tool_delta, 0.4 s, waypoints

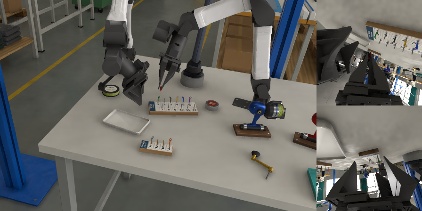R -27 564 955, 70 71 -2, 3 0 100, 75. L 48 524 971, -31 66 -68, 95 24 -20, 7. Camera 613, 4 53 85, 100 -7 0

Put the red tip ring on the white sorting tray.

R533528430521500521500 L464456552500501500497
